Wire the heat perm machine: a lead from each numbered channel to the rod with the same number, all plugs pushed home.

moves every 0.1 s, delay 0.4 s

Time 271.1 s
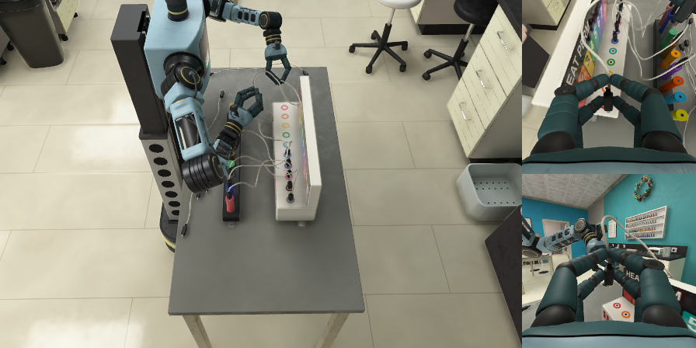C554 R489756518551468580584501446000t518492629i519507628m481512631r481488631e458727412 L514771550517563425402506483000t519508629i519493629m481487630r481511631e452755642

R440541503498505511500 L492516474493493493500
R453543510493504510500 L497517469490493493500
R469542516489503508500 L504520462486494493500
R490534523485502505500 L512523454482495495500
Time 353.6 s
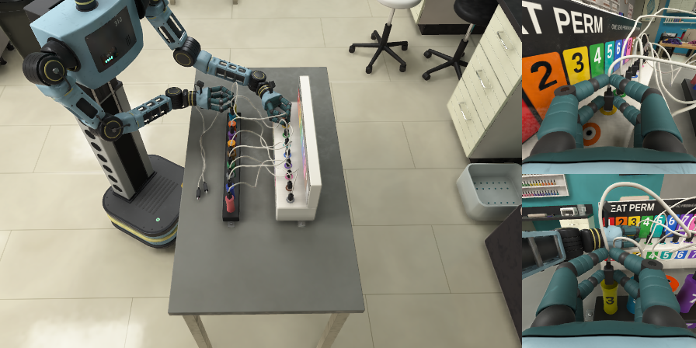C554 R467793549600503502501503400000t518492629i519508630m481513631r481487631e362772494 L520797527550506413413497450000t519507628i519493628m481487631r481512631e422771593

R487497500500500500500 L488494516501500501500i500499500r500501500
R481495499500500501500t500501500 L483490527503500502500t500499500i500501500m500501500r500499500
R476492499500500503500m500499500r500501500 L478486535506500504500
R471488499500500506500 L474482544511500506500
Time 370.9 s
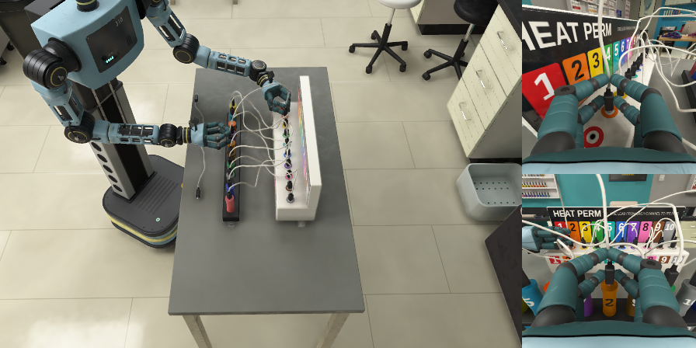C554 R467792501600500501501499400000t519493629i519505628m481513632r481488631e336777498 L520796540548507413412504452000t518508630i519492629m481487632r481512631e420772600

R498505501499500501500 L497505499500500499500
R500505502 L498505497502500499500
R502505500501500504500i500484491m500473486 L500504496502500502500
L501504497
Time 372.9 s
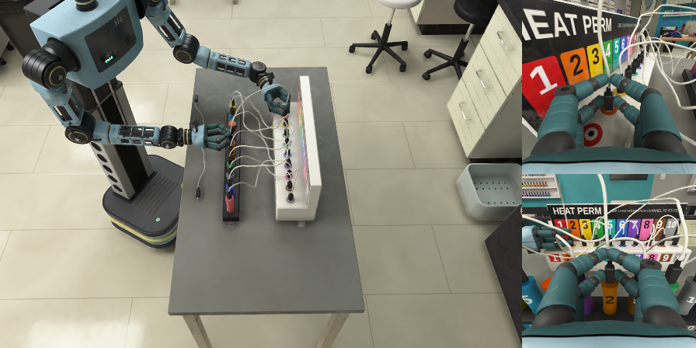C554 R467793501600500502502500400000t519493629i519505628m481514632r481489631e337777497 L520797540548508413413503452000t518508630i519492629m481487632r481512631e421772599

Rt500508496i500488493m500477489r500521489
Ri500489494m500477490r500520490
Rt500507497m500478490
Rr500520491
R499504500t500504498i500493496m500482492r500516493 L499506500t500493496i500511494m500519491r500482492
R499503500t500495500i500504500m500494496r500504497 L499503500t500502499i500500499m500506496r500495497
R499502500t500488502i500514502m500505499r500493499 L499502500t500511501i500489502m500494499r500507500
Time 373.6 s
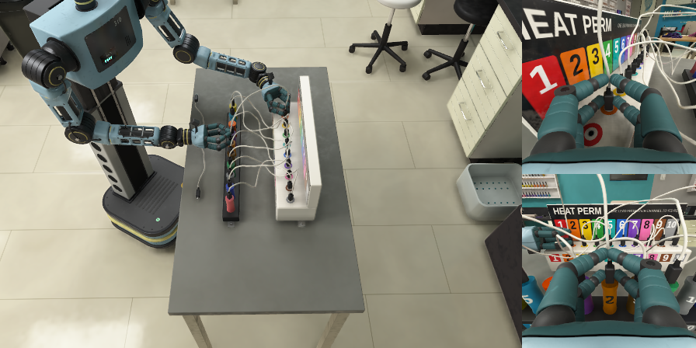C554 R467793501600500502502500400000t519493629i519505629m481514632r481488632e337777497 L520797540548507413413503452000t518508630i519492629m481487632r481512631e421772599

Rt500486502i500517503m500508499r500490499 Lt500513501i500486502m500491499r500510500
R499500500i500515503m500509500r500489500 L499500500t500512502i500486502m500491500r500510500
Ri500508501m500506500r500493500 Lt500505501i500492501m500494500r500506500
R494498500t500499500i500503500m500502500r500497500 L494496505m500498500r500502500
R490498500 L490495513501500500500i500499500
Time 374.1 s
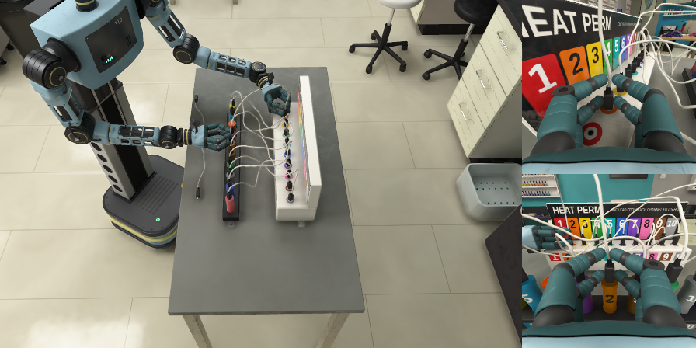C554 R467794501600501502502500400010t519485630i519511629m481516631r481486631e337777497 L520798540548509413412502452010t518514630i519488630m481485631r481515631e421772599

R483497499r500501500 L486492524503500501500
R477494499500500501500 L481487533505500502500
R472490499500500504500 L475482542509500505500
R469486499500500508500 L470479549514501508500
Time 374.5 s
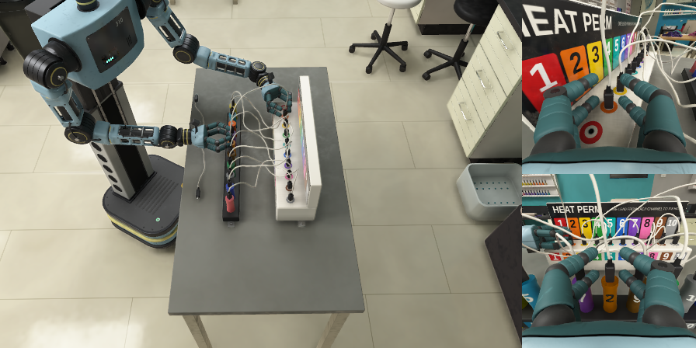C554 R466794501600501502502500400028t519478631i519522631m481523631r481477631e336777497 L519798540548509413412502452028t518522631i519478631m481478631r481522631e420772600

R467484499500500511500 L470477554518501510500
R468483499500501512500 L472477555520501511500
R469484499500501513500 L478479555521500512500
R470485499500500513500e475493504 L485483556521500512500
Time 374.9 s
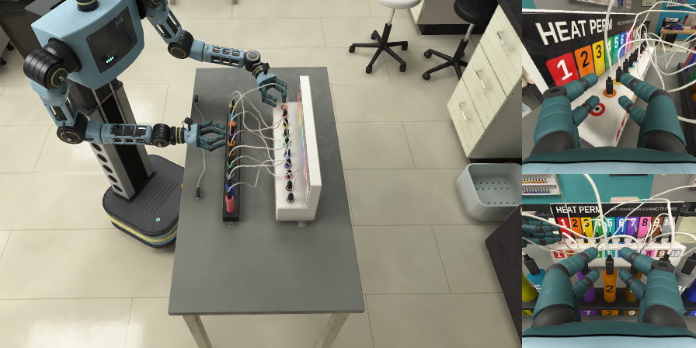C554 R459792501600504502502500400028t519478631i519522631m481522631r481478631e330777497 L513794552548517414413502452028t518522631i519478631m481478631r481522631e413773609

R472487499498499514500e479494499 L492486554522501512500
R474489498496498515500e485495496 L496488551522501511500
R480493497492497516500e493498492 L495492538521503509500
R487498495487495516500 L492498524518504507500
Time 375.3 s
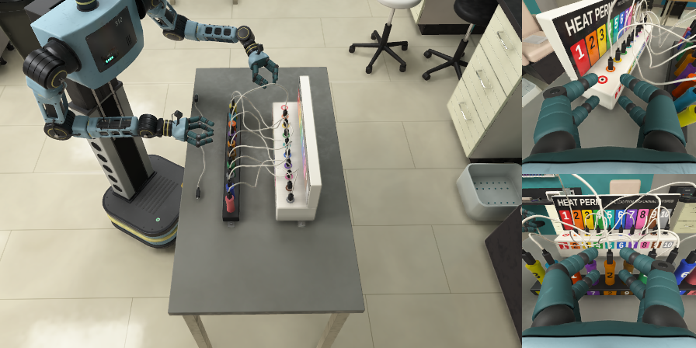C554 R449787501598518502502500400028t519478631i519522631m481522631r481478631e319775499 L505787571544542421412502452028t518522631i519478631m481478631r481522631e406768629

R491505493484493516500 L485505511516505506500
R493510489483492516500 L478510504515505506500
R493515485483492516500 L470515501514505505500
R493518482483491516500 L464519500514506505500
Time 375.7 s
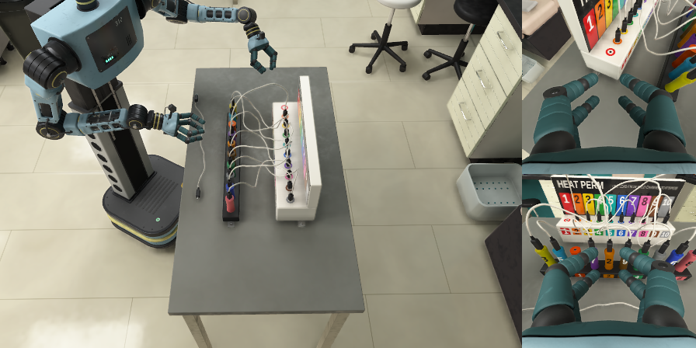C554 R441784500594535503505495400028t519478631i519522631m481522631r481478631e313773498 L503785586537564432411503455028t518522631i519478631m481478631r481522631e409758642

R492520480484490516500 L460521499513507505500
R492522478484490516500 L457523499513507506500e486490511
R493523476485489517500 L455524499513507506500
R494523475486489517500 L454525499513506506500
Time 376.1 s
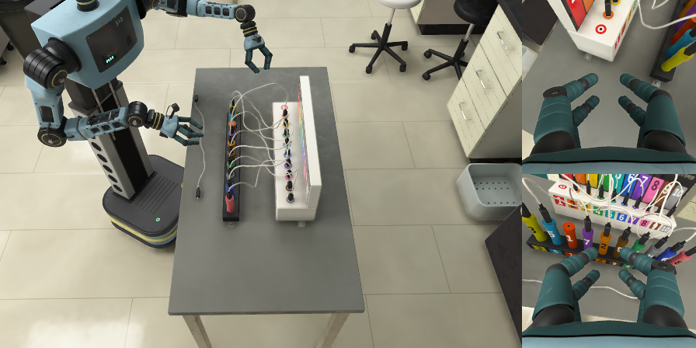C554 R439788497585552502516478404028t519478631i519522631m481522631r481478631e316774491 L496788588529577443408505460028t518522631i519478631m481478631r481522631e409753647

R494521475488489516500 L456523499512506506500
R495519477490490514500 L460520499511505505500
R496516480492491511500 L467516499509504504500
R498512485494493509500 L474512499506503503500
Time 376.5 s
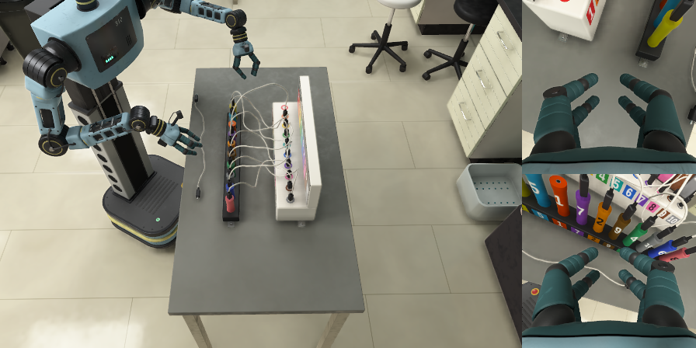C554 R436795490574567501532466412028t519478631i519522631m481522631r481478631e321774481 L481797588520586453405505468028t518522631i519478631m481478631r481522631e404750650

R498508490496496506500 L483508500504502502500
L491504500
R499501498499499501500 L496502500501501501500
L498500500
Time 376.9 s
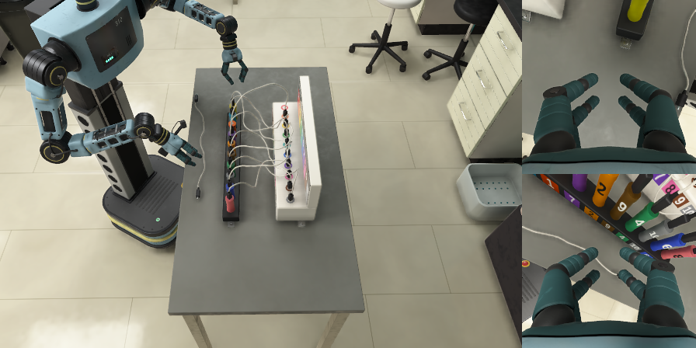C554 R435802482563578500547462420028t519478631i519522631m481522631r481478631e325773472 L469803589513592463404503474028t518522631i519478631m481478631r481522631e399748652

hold
hold
hold
hold
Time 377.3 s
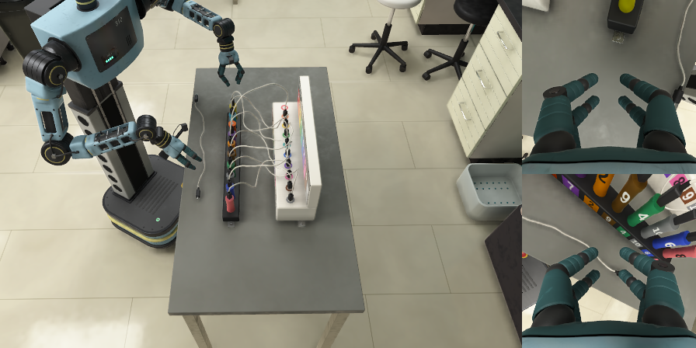C554 R435804481559580500551462423028t519478631i519522631m481522631r481478631e327772470 L466805589511593465403502475028t518522631i519478631m481478631r481522631e398748652

R499497500 L499496500
R499490500e500490498 L499490500e500490501
R499480500e500481498 L499480500e500481501
R498472500e500474498 L499471499e500473501
R498467500e501472499 L498467499e500472501
R498468499e501472499 L498468500e500472501
R499471499e500473500 L499471500e500473500
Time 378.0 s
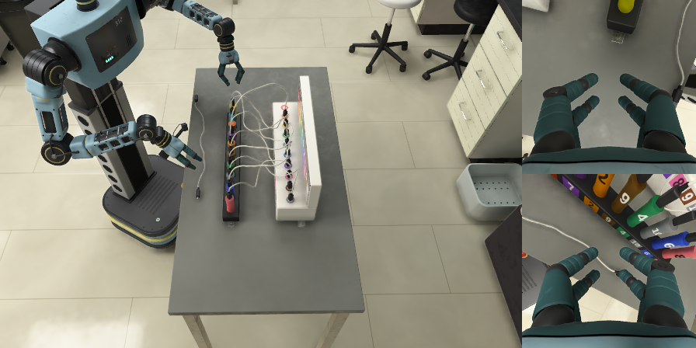C554 R435803481559580500551462423028t519478631i519522631m481522631r481478631e327772470 L466804589511593465403502476028t518522631i519478631m481478631r481522631e398747653

R499473500e500473500 L499472500e500473500
R499474500e500473501 L499474500e500473500
R499479500e499473501 L499479500e499474499
Le500483499
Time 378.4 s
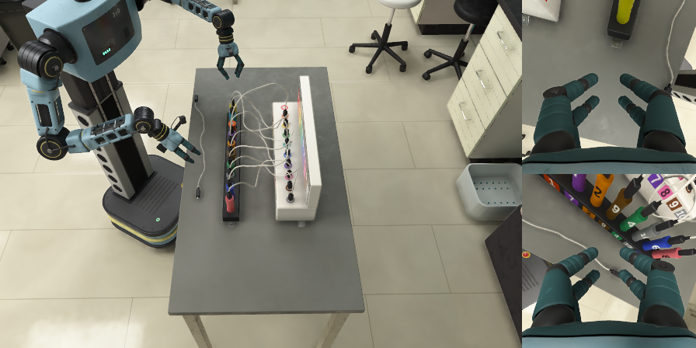C554 R435793481559580500551462423028t519478631i519522631m481522631r481478631e328763469 L466794589511593465403502476028t518522631i519478631m481478631r481522631e398738653

hold
hold
hold
R499502496498498502500 L492502500501500501500
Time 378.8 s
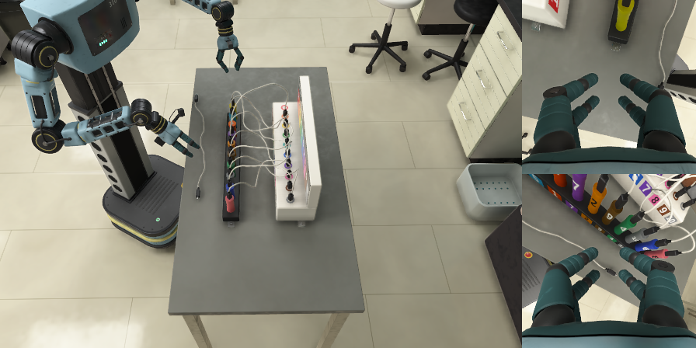C554 R435784481559580500551462423028t519478631i519522631m481522631r481478631e328754469 L466786589511593465403502476028t518522631i519478631m481478631r481522631e398730653

R499505492497496504500 L485505500503501501500
R500510486495493508500 L476510499506503502500
R501513480494491510500 L470514499507504503500
R502517475493489513500 L462518500509505504500
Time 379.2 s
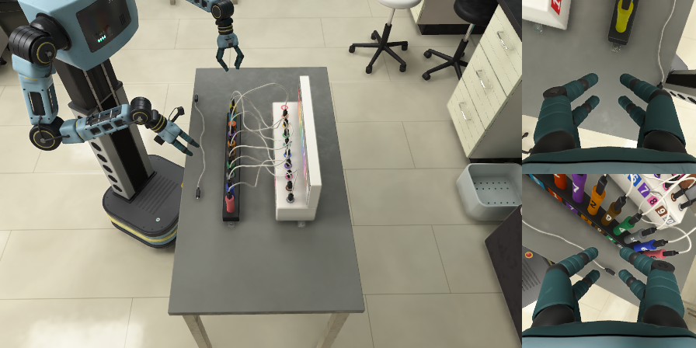C554 R435783480559580500551462423028t519478631i519522631m481522631r481478631e327752469 L466785589511593465403502476028t518522631i519478631m481478631r481522631e398727653

R503520471492486515500 L457520500510505505500
R504521469492484516500 L454521501511506505500
R505520469492483516500 L453521501511506505500
R505519470493483516500 L454520501511506504500
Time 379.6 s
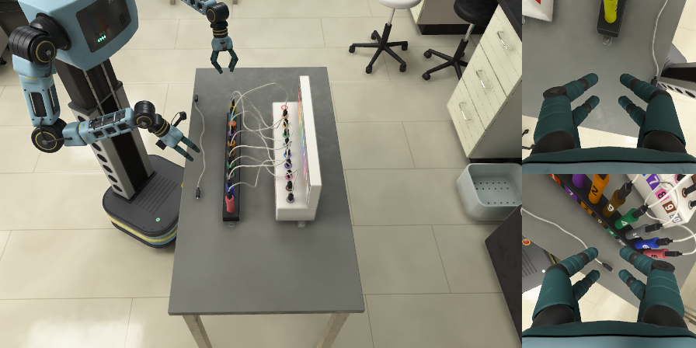C554 R435787476552585500560463429028t519478631i519522631m481522631r481478631e331751466 L458789589508595471402501479028t518522631i519478631m481478631r481522631e396727653

R505519472493483517500 L455518502511506503500
R505518474494482517500 L459517501510506502500
R504518478494482516500 L463516501510506502500
R503517482495482516500 L469515499509505501500
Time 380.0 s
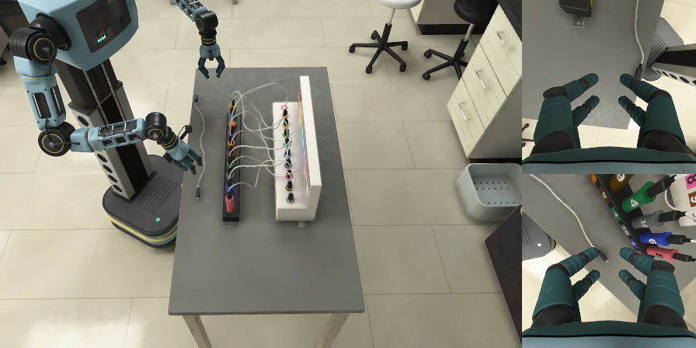C554 R436794466536593499578470445028t519478631i519522631m481522631r481478631e339748460 L444796589501598482401498485028t518522631i519478631m481478631r481522631e393726654

R503517487496482515500 L474515498509505500500
R503519494497484514500 L482518496508504498500
R502522500497486512500 L488521494506504498500
R501523504498491508500 L493523493504503498500
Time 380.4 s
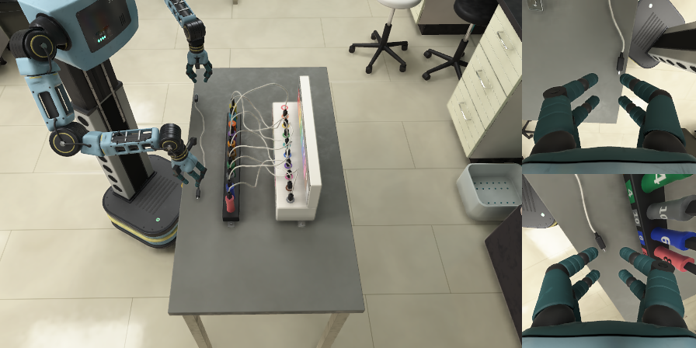C554 R438801458518598498592483464028t519478631i519522631m481522631r481478631e350744457 L431802590498600494400497491028t518522631i519478631m481478631r481522631e391725654

R501522506498494505500 L496522493
R500516505 L498515495
hold
hold
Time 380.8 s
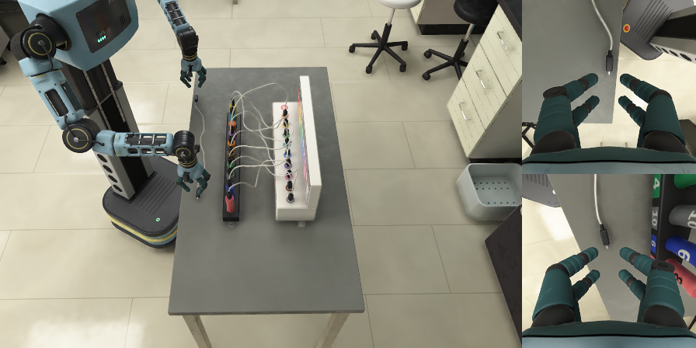C554 R439808456502600497598497482028t519478631i519522631m481522631r481478631e361741458 L425808589500600503400500496028t518522631i519478631m481478631r481522631e390729652

hold
L499500500
hold
R498501501500499500500 L499502499
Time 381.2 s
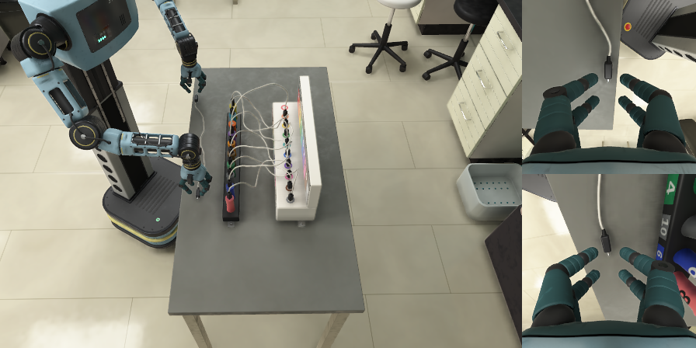C554 R439813457499600495599500486028t519478631i519522631m481522631r481478631e365741460 L425813587500600504400500497028t518522631i519478631m481478631r481522631e390733649

R498505504500495500500 L500505496500501500500
R497511509500491500500 L500511492
R496516513500486500500 L500516487500502500500
R497520516500486500500 L500520484
R497523518500489500500 L500522482
R498522516 L500522484
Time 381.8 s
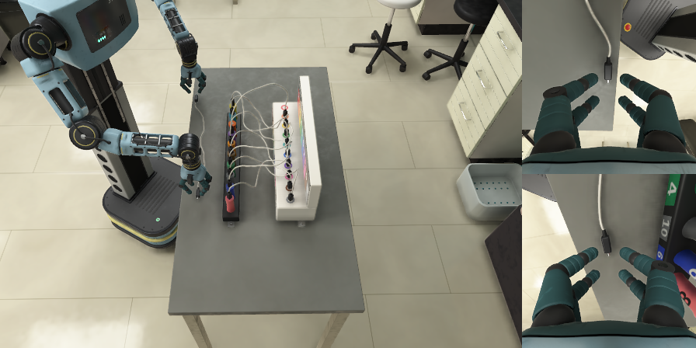C554 R439814457499600495599500487028t519478631i519522631m481522631r481478631e364742461 L425814587500600504400500497028t518522631i519478631m481478631r481522631e390733648

R498519512 L500519489
R498514507 L499514493
hold
L499503499
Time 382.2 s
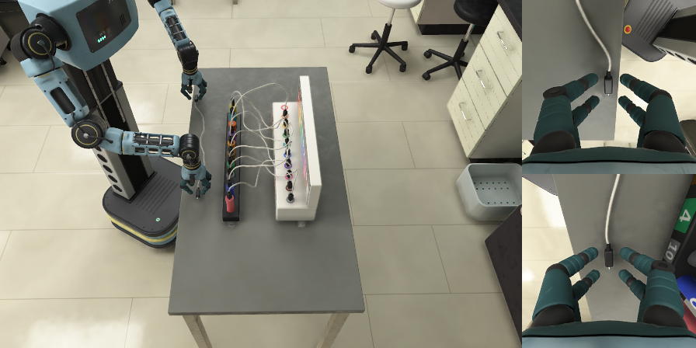C554 R438820462500600495600500502028t519478631i519522631m481522631r481478631e365743463 L425820582500600505400500499028t518522631i519478631m481478631r481522631e390739643

hold
R499502501
Rt500499500
Rt500504500i500496500m500495500r500505500 Lt500494500i500504501m500505500r500495500
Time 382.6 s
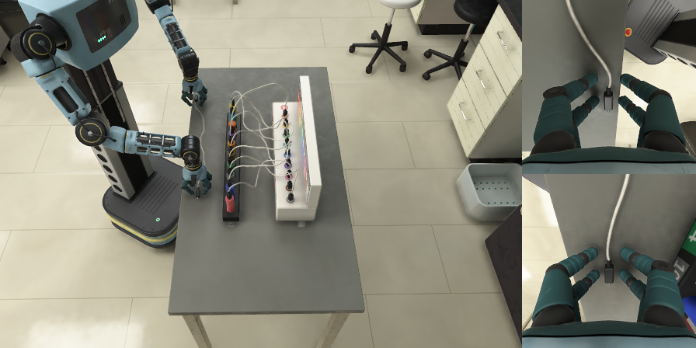C554 R438825465500600495600500504028t519478631i519522631m481522631r481478631e366743466 L425825579500600504400500499028t518522631i519478631m481478631r481522631e390742639

hold
Rm500495500 Lt500494500
Rt500504500i500496500m500495500r500505500 Lt500494500i500505500m500505500r500495500
Rt500504500m500495500r500505500 Lt500499499i500506499m500505500r500495500
Rt500504500i500496500m500495500
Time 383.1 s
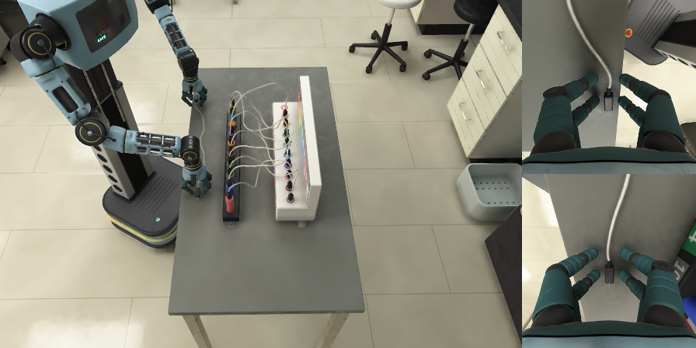C554 R438825465500600495600500504026t519479631i519521631m481521631r481480631e366743466 L425825579501600504400501499024t518519631i519479631m481480631r481520631e390742639

Rt500504500i500496500m500495500r500505500 Li500506500m500505500r500495500
R500502500500500499500t500504500m500499499r500499500 Lm500499500r500501500
Rt500504501i500496501 Lm500499500r500500499
Rt499500500i500500501m500497499r500503499 Li500505500
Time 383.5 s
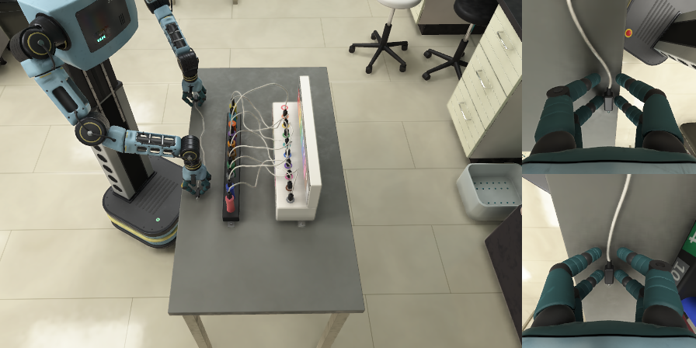C554 R438825465500600496600500504019t519483631i519518631m481515631r481485631e366743466 L425825579501600504400501499018t518517632i519482631m481485631r481515631e390742639

Rt500510496i500485494m500481492r500519492 Lt500496498i500507497m500508497r500492497
Rt500519489i500471483m500467481r500534481 Lt500485494i500522489m500524488r500476489
Rt500525485i500464474m500460471r500541471 Lt500482492i500525486m500529485r500472486
Rt500520488i500471479m500461474r500538474 Lm500528485r500473485
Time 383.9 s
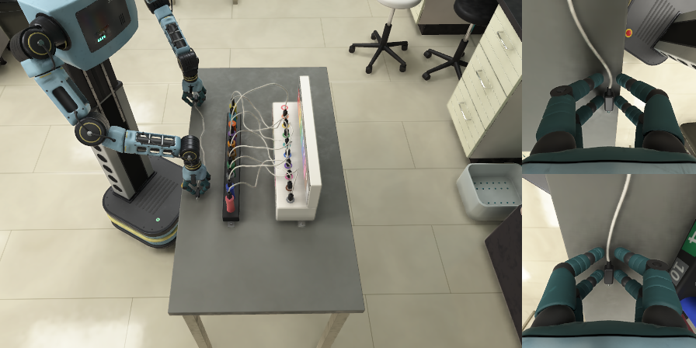C554 R438825465500600496600500504012t519487631i519514631m481514631r481485631e366744466 L425825579501600504400501499015t518517631i519485631m481485631r481515631e390742639

Rt500521488i500470478m500460472r500539472 Lt500488494i500518489m500529484r500471484
Rt500521488m500459471r500540472 Lt500487494i500519488m500530483r500470483
Ri500469477r500540471 Lt500486493i500520487m500531482r500469482
Lt500485493i500521487m500532481r500468481
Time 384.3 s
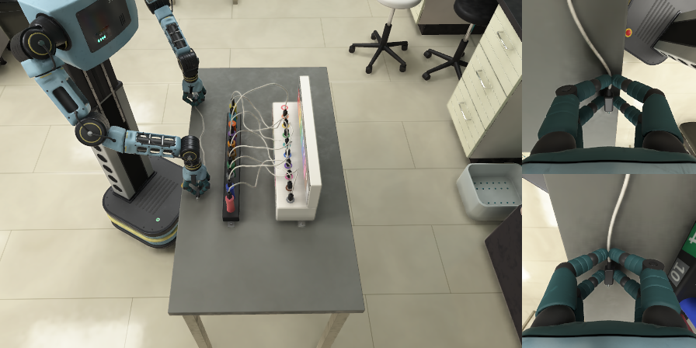C554 R438825465501600495600500504000t518493628i519507628m481512631r481488631e366744466 L425826579500600504400500499000t518509628i519496627m481488630r481512630e390742639

Lt500485492i500522486m500533480r500468480
Rt500520488i500470478m500460471r500539472 Lt500484492i500523485m500534479r500467479
Lt500483491i500524484m500535478r500466478
Li500524483m500536477r500465477
R499499500 L499499500t500482490i500525482m500537476r500464476
R499492501 L499492499t500481490i500526481m500537475r500463475
R499484502 L500484498t500480489i500527480m500538474r500462474
R498473504 L500473495t500480488i500528479m500539472r500461473
R497465507501501499500 L500465493499500500500t500479488i500528478r500461472e506495506
R496461510504504496500 L502459492497501500500
R496461510507507492500 L505458492494502500500
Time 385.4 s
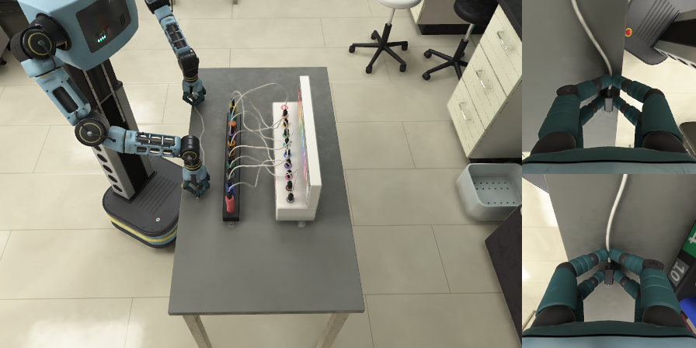C554 R438825465501600495600500504000t518493628i519507628m481512631r481488631e366744466 L425825579500600504400500499000t518509628i519497627m481488630r481512630e390742639

R496466510509509488500 L508462494492503500500
R496472510510510487500 L509468496491503500500
R496477510509510487500 L510475497491503499500
R497481509508509488500 L510481499492503499500
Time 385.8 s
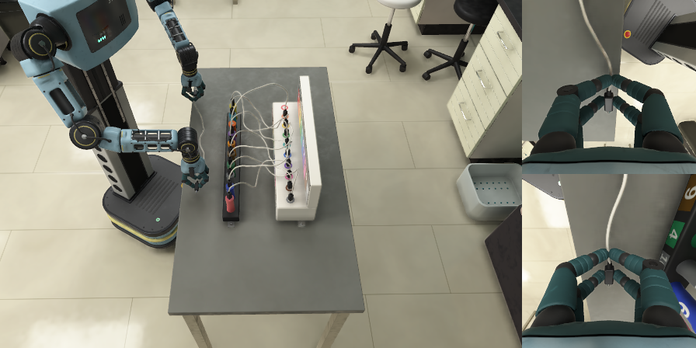C554 R438815467502600497600498503000t518493628i519507628m481512631r481488631e362744462 L425815577500600503400500499000t518509628i519497627m481488630r481512630e391740641

R498486508507507491500e481501495 L509486499494503499500
R498490507505506493500 L507490500495502500500
R499494504 L505494500
R499497502502502498500
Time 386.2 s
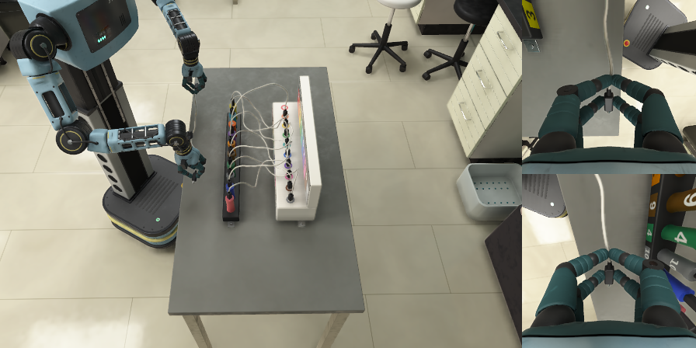C554 R437805471516599506598485491000t518493628i519507628m481512631r481488631e352746459 L429804575500600493400501502000t518509628i519497627m481488630r481512630e393736646

hold
L499499500
L499499500500500499500
hold
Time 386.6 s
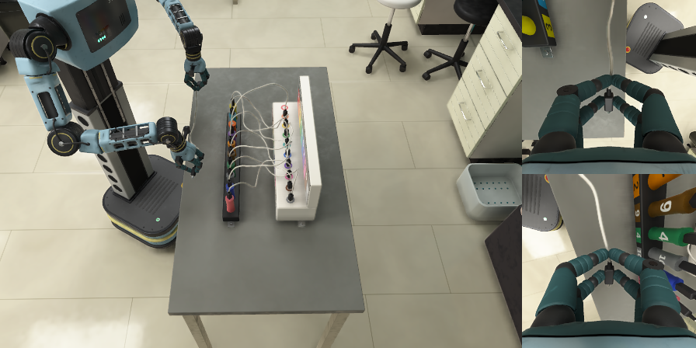C554 R437801473525596510596477483000t518493628i519507628m481512631r481488631e347746458 L431800575500599487400501505000t518509628i519497627m481488630r481512630e394733648

hold
hold
hold
hold
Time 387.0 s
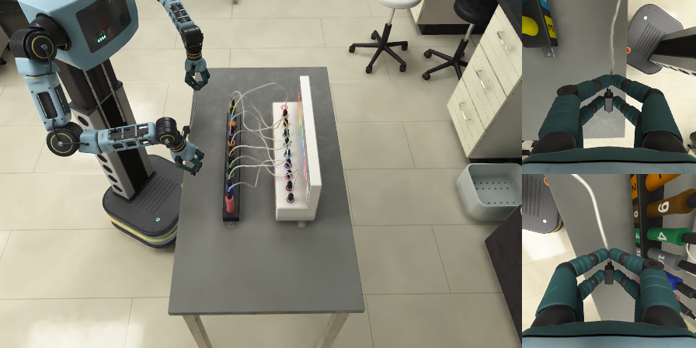C554 R437801473526596511595476482000t518493628i519507628m481512631r481488631e346746458 L432799575501599487400501505000t518509628i519497627m481488630r481512630e394733648

R499500501
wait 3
R499496503502501497500 L502497500499501500500
R499493506504503495500 L505493500497501500500
R498489510506505492500 L510489500494502499500
R498486513508507490500 L514485501492502499500
R497483518511509487500 L519480501491503498500
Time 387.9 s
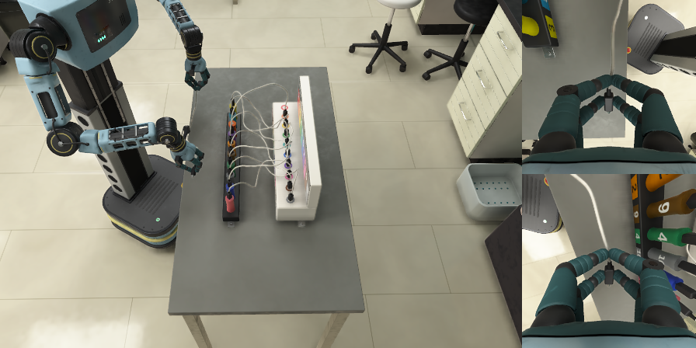C554 R437801474526596511595476482000t518493628i519507628m481512631r481488631e346746458 L432799575501599487400502505000t518509628i519497627m481488630r481512630e394733648

R497481521514511485500 L523475501490503498500
R497481522516511485500 L526472501489503498500
R498481523516511484500 L527469502488502498500
R498482524517511484500 L528467502488501497500
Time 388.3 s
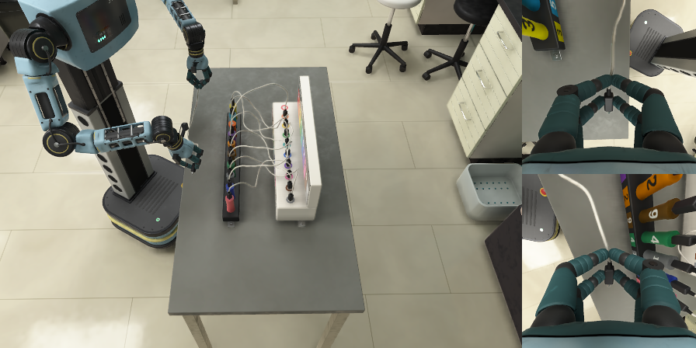C554 R437798476534593515592470476000t518493628i519507628m481512631r481488631e342747459 L435797575501598482400502507000t518509628i519497627m481488630r481512630e395731650

R498483524517511484500 L528465503488501497500
R498484525518510485500 L528463503488500496500
R499485525518510485500 L529463504488499496500
R499486525518510485500 L530465504487498496500
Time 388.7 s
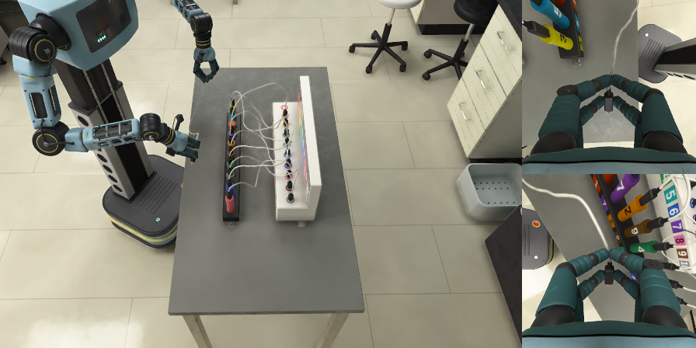C554 R437792484551583524583461459000t518493628i519507628m481512631r481488631e333749462 L443788575502595470401505509000t518509628i519497627m481488630r481512630e397728653

R499487526519510486500 L532469505487497495500
R500487527519510486500 L532474505487495495500
R500487528519510486500 L533479506488494495500
R501489528520510487500 L534486506488492495500
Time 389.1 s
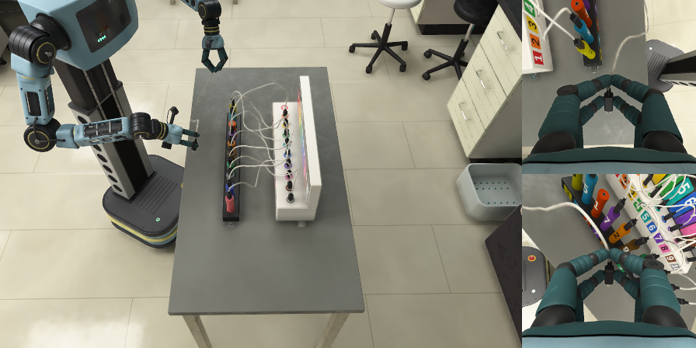C554 R437786492567567532570458442000t518493628i519507628m481512631r481488631e324751468 L453776576505590457401510509000t518509628i519497627m481488630r481512630e397726654

R501491528520511488500 L535493506487491494500
R502493527521511490500 L535500506487490494500
R502495527521512491500 L534504506487489494500
R502497526521513493500 L533509505487488494500
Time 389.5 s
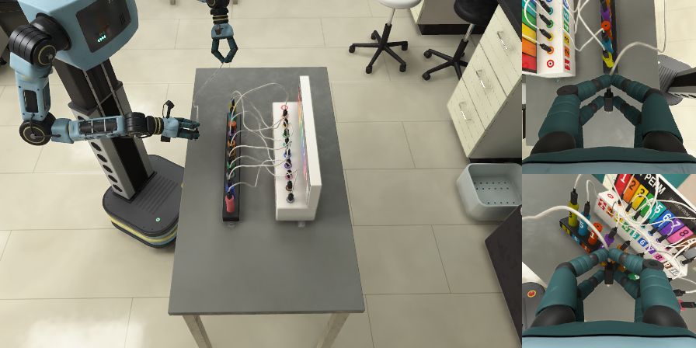C554 R438781501580548536555462426000t518493628i519507628m481512631r481488631e317752476 L464767577511583445401515502000t518509628i519497627m481488630r481512630e396728653

R502499525521513494500 L532512504488487493500
R503500523521513495500 L530515503488486493500
R503502521521513496500 L528517502488486493500
R503503518521514496500 L526519500488486493500
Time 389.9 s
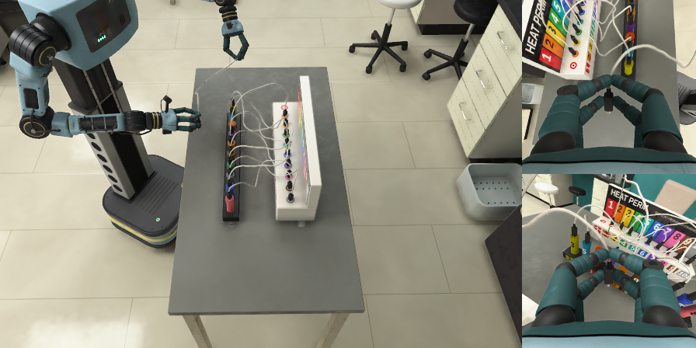C554 R439778510590529534541475413000t518493628i519507628m481512631r481488631e314753483 L476765579522573435403520489000t518509628i519497627m481488630r481512630e396732649

R503504515521514496500 L523521498489486493500
R502505512521514496500 L519522496490486493500
R503507509520513496500 L517523492490487493500
R508510507515512496500 L519525484487488494500
